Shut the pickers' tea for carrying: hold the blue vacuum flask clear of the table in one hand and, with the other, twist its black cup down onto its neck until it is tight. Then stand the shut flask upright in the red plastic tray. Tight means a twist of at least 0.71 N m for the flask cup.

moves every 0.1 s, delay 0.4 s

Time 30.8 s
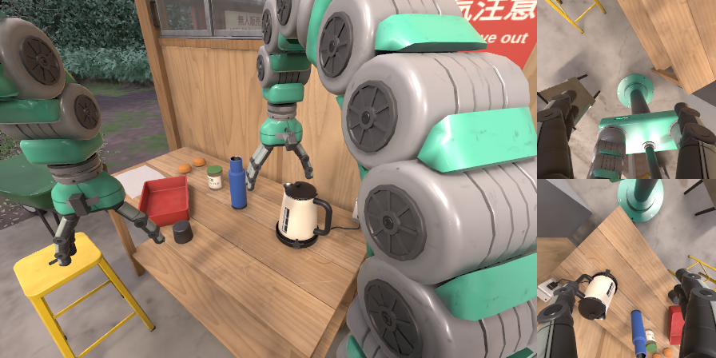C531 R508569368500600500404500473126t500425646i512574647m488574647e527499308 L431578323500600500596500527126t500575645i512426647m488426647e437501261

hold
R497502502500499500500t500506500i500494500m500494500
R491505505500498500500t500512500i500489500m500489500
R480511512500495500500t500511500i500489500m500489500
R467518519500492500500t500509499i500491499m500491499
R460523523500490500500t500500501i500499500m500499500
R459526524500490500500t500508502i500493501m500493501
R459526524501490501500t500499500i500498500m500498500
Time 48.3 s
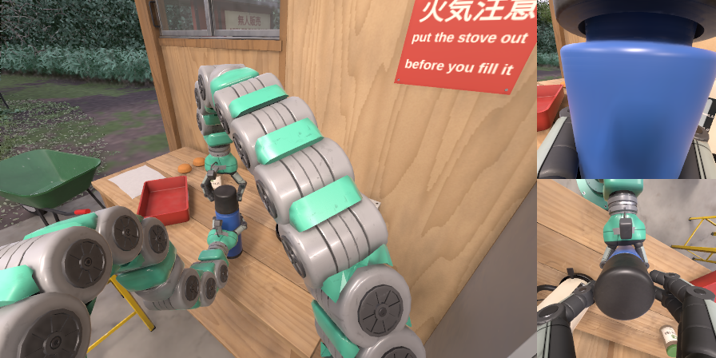C531 R467603397500600500405500532064t500456645i512538646m488537646e494521341 L469632408511500599599500489021t500526643i512488644m488488643e443575320

R500502499500555500500 L499498500498496501500i500511496
R501502500500555500500 L500498500498495500500
R500502500500555500500 L499498500498495500500
R501502499500555501500 L499498500498496501500i500509498
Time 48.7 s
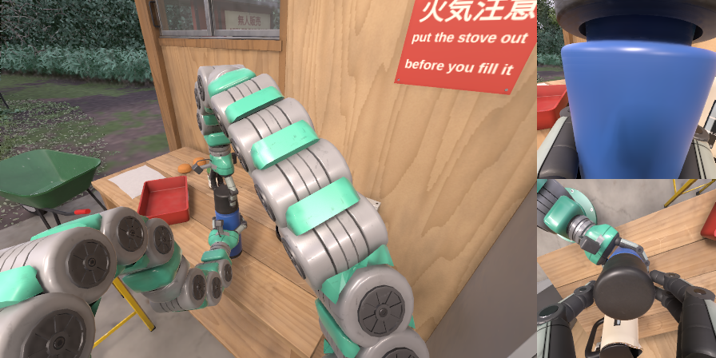C531 R468603398500600501449500586064t500456645i512538646m488537646e493522341 L468632408506499600600500494021t500526643i512487645m488488643e444575320

R500502499500555501500 L499498500498496501500
R500502499500555500500 L499498500498495500500
R500502499500554500500 L499498500498495500500
R500501498500554500500 L499498500498496501500
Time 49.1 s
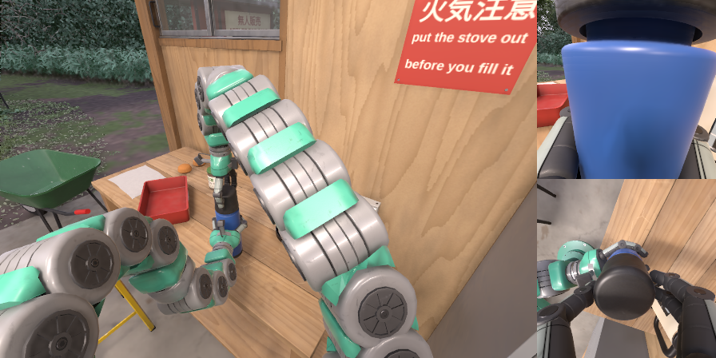C531 R468603397500600501537499593064t500456645i512538646m488537646e493523340 L468632408500499600600500500021t500526643i512488644m488488643e447576320

R500501498500555501500 L499498500498496501500
R499502498500555501500 L499498499498495500500
R499502498499555500500 L499498499498495500500
R499502498499553500500 L499498500498496500500
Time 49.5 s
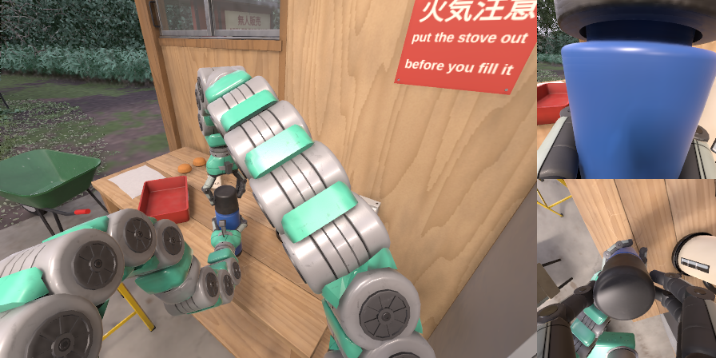C531 R469604397500600501588499548064t500456645i512538646m488537646e492523340 L467632408494499600600500506021t500526643i512488644m488488643e449576320

R499502499500545500500 L499499500498496500500
R499502499500537500500
R499502499500528500500 L500499500498497500500
R499502499500520500500
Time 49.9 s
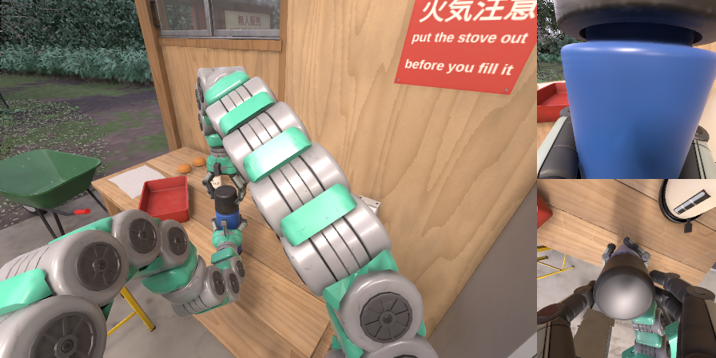C531 R469603397500600500592500461064t500456645i512538646m488537646e492524339 L466632408488500599599500512021t500526643i512488644m488488643e452576319

hold
R500502499500506500500 L499498500
hold
L499498500499496500500
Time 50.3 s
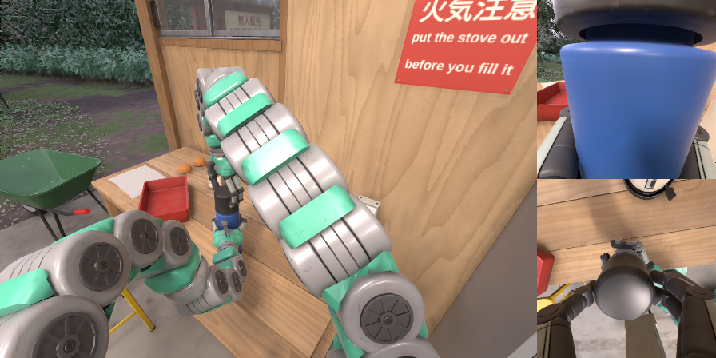C531 R468604397500600500570500428064t500456645i512538646m488537646e492524338 L466632408487500599599500513021t500526643i512488644m488488643e452576319

Rt500518498i500485497m500485497
Rt500505500i500495500m500496500
Rt500499500i500501500m500501500 L500498500
Rt500499500i500502500
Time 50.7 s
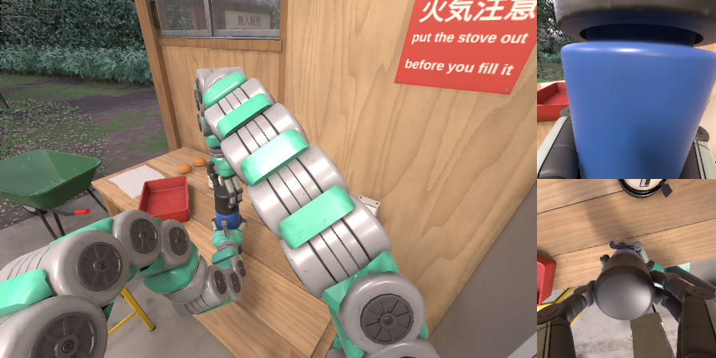C531 R468604396500600500568500427064t500456645i512538646m488537646e491524338 L466632408487500599599501513021t500526643i512488644m488488643e452576319

Rt500499500i500502500m500502500
Rt500498500i500502500m500503500
Rt500495500i500508500m500509500
Rt500490500i500512500m500513500
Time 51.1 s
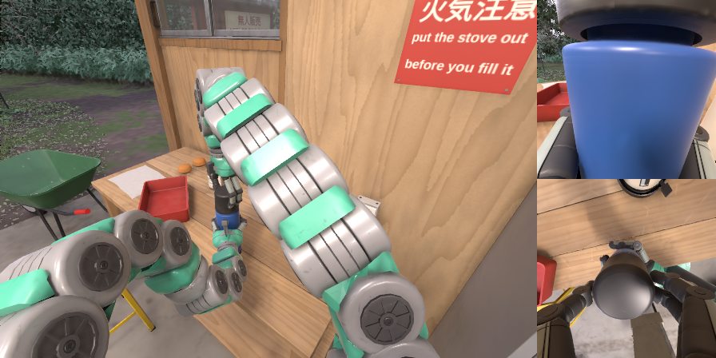C531 R468604396500600501567500426068t500453645i512539646m488538646e491524338 L466632408485500599599501515021t500526643i512488644m488488643e453576319

Rt500493500
Rt500498500m500506500
Rt500502500
hold
